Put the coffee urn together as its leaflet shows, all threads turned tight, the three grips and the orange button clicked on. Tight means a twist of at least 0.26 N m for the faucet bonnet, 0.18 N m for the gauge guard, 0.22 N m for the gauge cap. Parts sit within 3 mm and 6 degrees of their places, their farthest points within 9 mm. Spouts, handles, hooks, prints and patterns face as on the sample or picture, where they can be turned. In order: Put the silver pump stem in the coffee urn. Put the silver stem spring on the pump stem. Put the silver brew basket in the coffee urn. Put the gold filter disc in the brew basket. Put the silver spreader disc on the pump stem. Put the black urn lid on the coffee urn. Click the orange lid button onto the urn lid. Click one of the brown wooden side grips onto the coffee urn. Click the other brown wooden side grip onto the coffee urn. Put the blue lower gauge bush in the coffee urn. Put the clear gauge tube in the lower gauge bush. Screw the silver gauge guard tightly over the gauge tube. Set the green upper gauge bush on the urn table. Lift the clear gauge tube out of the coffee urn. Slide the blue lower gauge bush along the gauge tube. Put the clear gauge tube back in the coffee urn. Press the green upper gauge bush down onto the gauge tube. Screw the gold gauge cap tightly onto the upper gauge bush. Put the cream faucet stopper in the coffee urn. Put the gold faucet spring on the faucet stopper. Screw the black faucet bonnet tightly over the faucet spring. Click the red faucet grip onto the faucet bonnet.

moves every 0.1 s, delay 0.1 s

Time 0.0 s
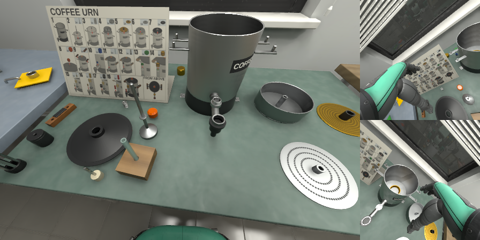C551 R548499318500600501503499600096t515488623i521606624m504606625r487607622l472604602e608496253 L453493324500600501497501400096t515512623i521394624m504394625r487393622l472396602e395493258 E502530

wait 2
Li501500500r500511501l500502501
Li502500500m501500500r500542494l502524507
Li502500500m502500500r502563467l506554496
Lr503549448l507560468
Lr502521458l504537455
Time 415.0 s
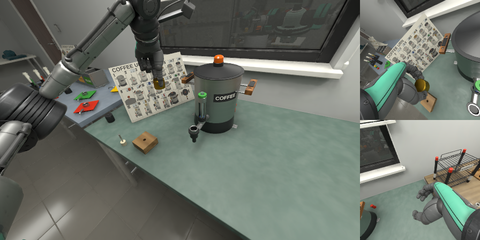C539 R607522291469576557593511536034t515522624i524571625m506572625r490540566l479539560e623535191 L481541356502600495535494406031t514478624i524433625m506431625r490457556l478458551e417533305 E520524

L547496493500479500500e542455503
L544498493501479500500e546463501
Re500500500 L541500494501480500500e547469497
L538502495501480500500e546473494
L532504496501480500500e544480493
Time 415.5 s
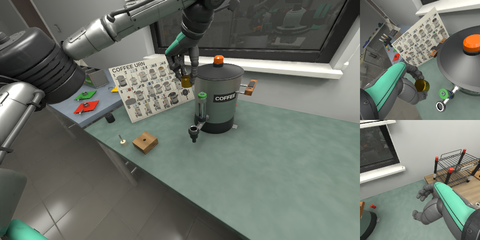C539 R607522291469576557593511536034t515522624i524571625m506572625r490540566l479539560e623535191 L504541353504600496565495424031t514478624i524433625m506431625r490457556l478458551e439512307 E520524

L527505496501480499500e539486492
L518507497500484499500t503483496e530490493
L509505499500488500500e519493494
L502504500500493500500
Lt501489498i499506499m500506498
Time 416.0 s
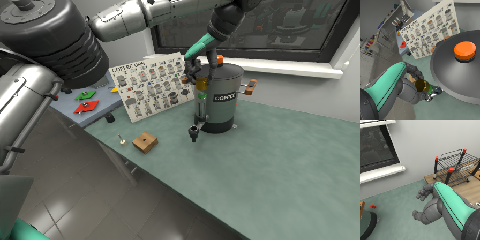C539 R607522291469576557593511536034t515522624i524571625m506572625r490540566l479539560e623535191 L514544352504600498584495446031t516478624i524433625m506431625r490457556l478458551e456505303 E520524

Lt500489498
hold
hold
L501503498502500499500
L501507497503500497500e492497500
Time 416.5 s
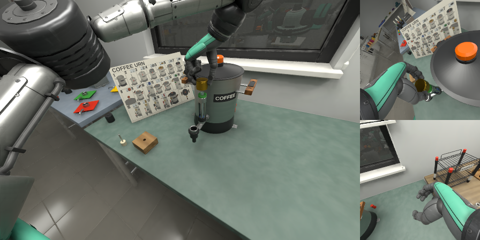C539 R607522291469576557593511536034t515522624i524571625m506572625r490540566l479539560e623535191 L514544352505600498584495447031t516478624i524433626m506431625r490457556l478458551e457505303 E520524

L500510497e491496499
L500510498501500499500t500487498i499506498m500507498e494496498
L500510499501500500500t500488498m500506498e499497499
L500511500e499498499
L500511500e498499499
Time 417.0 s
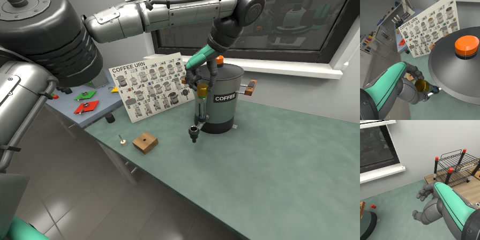C539 R607522291469576557593511536034t515522624i524571625m506572625r490540566l479539560e623535191 L515550351507600501584494446031t515478625i524433625m507431625r490457556l478458551e455504303 E520524

L500510500e500500500
L500507500e499497498
Le502496498
L500502499t501487497
Lt501485497m500507498
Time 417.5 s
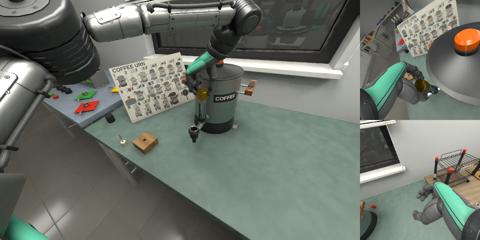C539 R607522291469576557593511536034t515522624i524571625m506572625r490540566l479539560e623535191 L515553351507600501584494446031t515478625i524433625m507431625r490457556l478458551e455503302 E520524

Lt502483496i498507498m500508497
Li498508498
hold
L500502500500504500500t502472491i498513496m499513495r500500501
L500502500500512500500t504459483i498520493m499520492
L500501500500519500500i498521493
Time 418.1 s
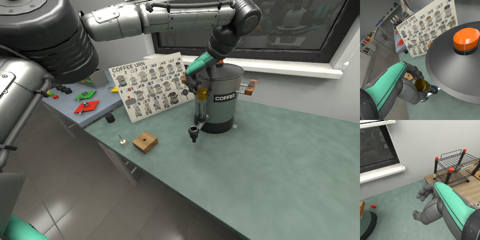C539 R607522291469576557593511536034t515522624i524571625m506572625r490540566l479539560e623535191 L515553351508600501582494443030t516477624i523433625m506431624r490457556l478458551e454502302 E520524

L500501500500521500500t504459482i497521492m499521491
L500501500499517500500t501478494i498511497m499511496
L500499498t500501500i499500500m499500500
L500498497502499500500i500499500m500499500
L500498497505490500500t499501500i500498500m500498500e506495497
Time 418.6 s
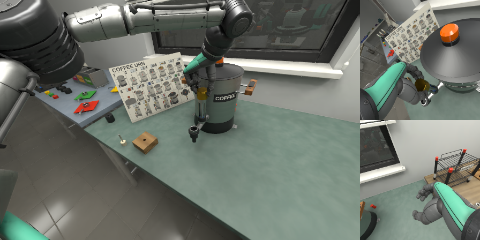C539 R607522291469576557593511536034t515522624i524571625m506572625r490540566l479539560e623535191 L515553351508600499566494425032t517478624i524432625m506430624r490457557l478458551e448502302 E520524

L500498502507484500500t499501500
L499498511508482501500
L493500504507484501500
L482501483505489501500m500501500e490489495
L484500469502494501500t500496499e484481490
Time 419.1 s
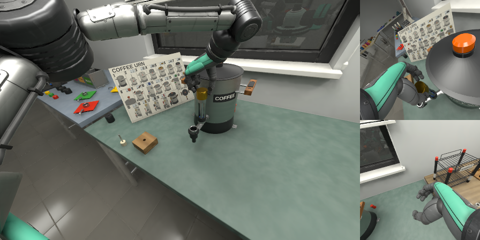C539 R607522291469576557593511536034t515522624i524571625m506572625r490540566l479539560e622535191 L513553352506599512583502444039t517483625i524431625m507429624r490457557l478458551e452501302 E520524

L499499471501497500500e499486492
L519499493t499496499i500499500r500501501l500500501e520498497
L530501522t499499500i500497500m500499500r500501502l501502503e535510501
L521501536r500503503e530513503
L503501531i500508499r500502503l501502503e509508503
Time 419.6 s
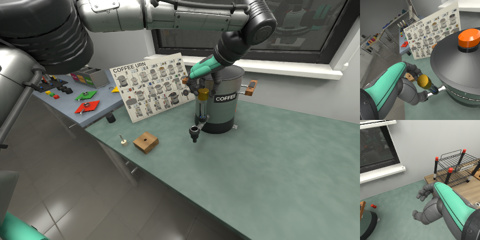C539 R607522291470576557593510536034t515522624i524571625m506572625r490540566l479539560e623535191 L517553350504599514585504448040t516479624i524423626m506423625r490458558l478460553e457498300 E520524

L484500507
L471499478i500501500m500502500r500500503l500500502
L479498464i500499500m500500501r500499503l500500502
L498499469t495495500r500500502
L518500493r500500502l500500502
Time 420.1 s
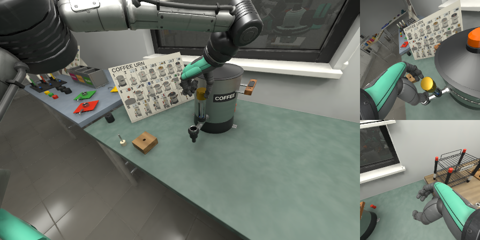C539 R607522291469576557593511536034t515522624i524571625m506572625r490540566l479539560e623535191 L510553346505599514585503447037t516481624i524428625m507428625r490459563l478461556e450497300 E520524

L530501522r500500502e536508500
L521501535r500500502l500500502e531510501
L502501530i500508500e510506502
L483501507500501500500i500503500m500507498l501500501
L471499478m500502499
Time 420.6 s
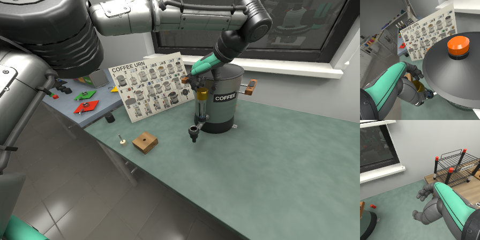C539 R607522291469576557593511536034t515522624i524571625m506572625r490540566l479539560e622535191 L516553355504599513585503447036t515479625i524428626m506427626r490459565l478461559e459500300 E520524

L479498464
L498499469i500499500m500499500
L518499493
L530501522r500500501e536508500
L521501536e529511501
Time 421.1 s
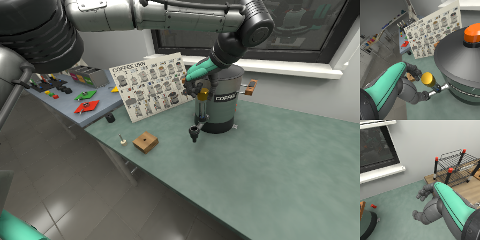C539 R607522291469576557593510536034t515522624i524571625m506572625r490540566l479539560e623535191 L514553346504599514585504447039t515479625i523423626m506428625r490459565l479461559e453497300 E520524

L502501530i501508499e509505501
L483501507m500507499e483498502
L471498478i500501500m500502500e464489499
L479499464e470489497
L498499469e492494497
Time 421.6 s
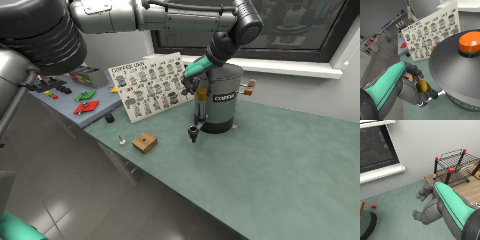C539 R607522291469576557593511536034t515522624i524571625m506572625r490540566l479539560e622535191 L511553349505599514585503447041t518484625i524428625m506428625r490459566l479461559e453498300 E520524

L518499493t498496499e517501499
L530500522t500499499e534510501
L521501536i500501500e530512502
L502502530t500501500i500508499
L483501507m501506499
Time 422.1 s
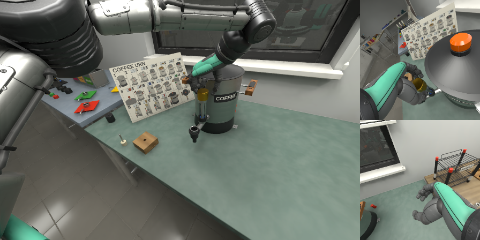C539 R607522291469576557593511536034t515522624i524571625m506572625r490540566l479539560e623535191 L518553353504599513585503447038t515479624i524427626m506424626r490459566l479461559e459499300 E520524

L471500478i500501500
L479498464i500499500
L498499469t496494500e493492496
L519499493e519499497
L531501522e536509500
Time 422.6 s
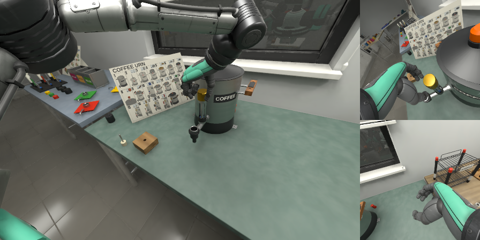C539 R607522291469576557593510536034t515522624i524571625m506572625r490540566l479539560e623535191 L512553344505599514585503447037t515479625i524427625m507428625r490459566l479461559e450497300 E520524

L521501536e529513502
L502501531i501509500m500501500e508508503
L483501507i500504500m500507499e482498502
L471499478i500501500m500502500e464488499
L479498463
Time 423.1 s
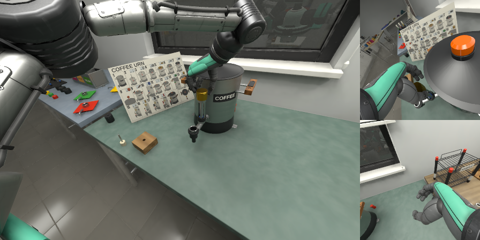C539 R607522291469576557593511536034t515522624i524571625m506572625r490540566l479539560e622535191 L514554353505599513585503447037t518481625i524428626m507428625r490459566l479461559e456500300 E520524

L498499468t495495499i500499500m500499500
L518500493t498496499
L530501523t500499500
L521501536
L502501530i500508499
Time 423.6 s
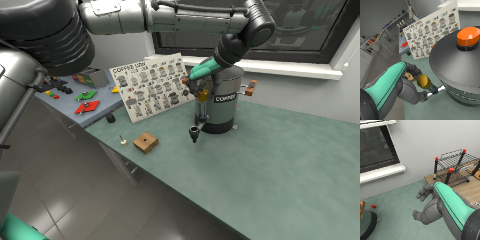C539 R607522291469576557593510536034t515522624i524571625m506572625r490540566l479539560e623535191 L517554350504599513585504448041t515479625i524423626m506422626r490459566l479461559e456499300 E520524

L483500507m500507499e483497501
L471499478i500501500e465486497
L479499464m500501499
L498499468t494495499i500499500m500499500
L518500492t498496499m500499500
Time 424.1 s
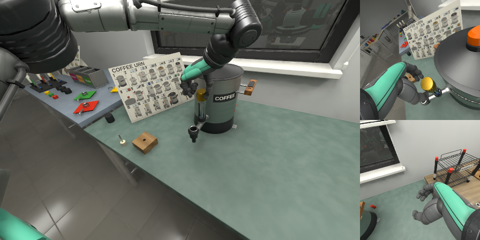C539 R607522291469576557593511536034t515522624i524571625m506572625r490540566l479539560e623535191 L510554346505599514585503447037t516481625i524428625m506428625r490459566l479461559e450497300 E520524

L530501522
L521501536
L502501531t500501500i501508500e508507502
L483500507t500501500m501507499e483496501
L471498478i500501500e464486497
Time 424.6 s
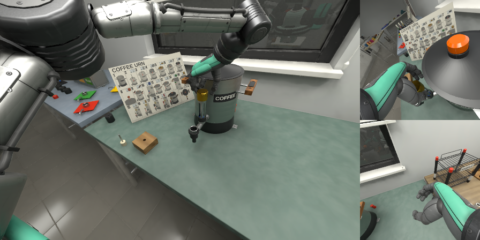C539 R607522291469576557593511536034t515522624i524571625m506572625r490540566l479539560e622535191 L516554355504599513585504447037t515479624i524427626m506426625r490459566l479461559e459500300 E520524

L479499464m500501500
L498500469t495494499m500499500
L519500493
L530500522t500499500
L521500536
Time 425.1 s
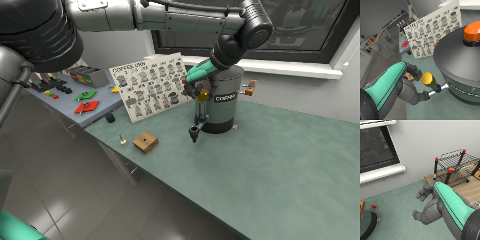C539 R607522291469576557593510536034t515522624i524571625m506572625r490540566l479539560e623535191 L514554346504599514585504447039t514479624i523423626m507427625r490459566l479461559e453497300 E520524

L502501530i501508499m500501500
L483501507m500507499e483495500
L471499478m500502500
L479498464i500499500
L498499469t495494499
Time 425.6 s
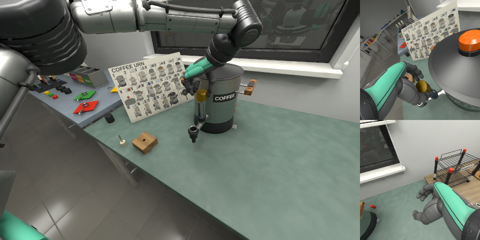C539 R607522291469576557593511536034t515522624i524571625m506572625r490540566l479539560e622535191 L511554349505599514585503447042t518485625i524428625m507428625r490459566l479461559e453498300 E520524

L518500493
L530501522t500499500
L526501532i500501500
L517501521i500508499
Lm500508498
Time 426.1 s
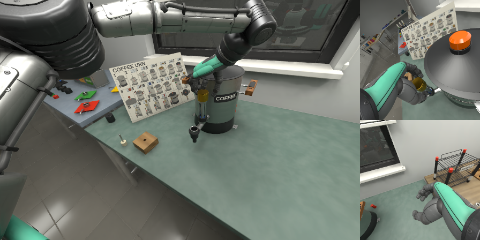C539 R607522291469576557593511536034t515522624i524571625m506572625r490540566l479539560e623535191 L519554352504599513585503447040t515479624i524426625m506421627r490459566l479461559e460500300 E520524

Li500501500m500508498
Lm499509498
L499499499m499510497
L491498504m499511497e492497500
L482498505500500499500m499511497e482494500
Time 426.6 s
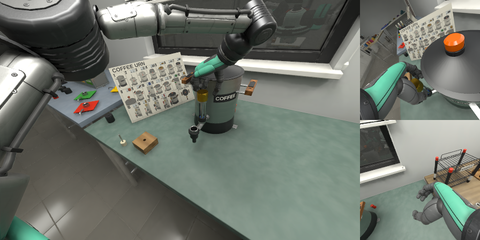C539 R607522291469576557593511536034t515522624i524571625m506572625r490540566l479539560e623535191 L519554353504599513585503447038t515479624i524428625m507424626r490459566l479461559e461501300 E520524

L473498488e469489499
L473499468m500501499
L488499465m500496501
L508499478t496494499m500494502
L526500508t499498500
